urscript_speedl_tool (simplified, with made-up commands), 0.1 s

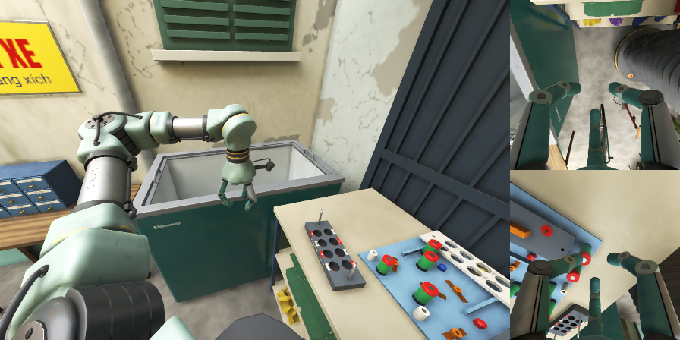R 494 458 5, -1 100 0, -95 -1 -31, 43, tips 0 -29 146, 26 15 147, -26 15 147. L -45 355 399, 0 100 0, 68 0 -73, 48, tips 0 32 147, 28 -16 146, -28 -16 146. Base. Head 37 31. Camera 1416, 0 52 86, 100 0 0

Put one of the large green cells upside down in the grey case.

right: speedl(in_tool([-0.003, -0.001, 0.001, 0.00, 0.00, 0.00]), a=5)
right: rq_move(179)
right: set_thumb([0.000, 0.000, 0.000])
right: set_index([0.000, 0.000, 0.000])
right: set_middle([0.000, 0.000, 0.000])
left: speedl(in_tool([0.003, -0.003, 0.002, 0.00, 0.00, 0.00]), a=5)
left: rq_move(168)
left: set_thumb([0.000, 0.000, 0.000])
left: set_index([0.000, 0.000, 0.000])
left: set_middle([0.000, 0.000, 0.000])
set_base([0.039, -0.002, 0.10])
set_head([0.00, 0.00])
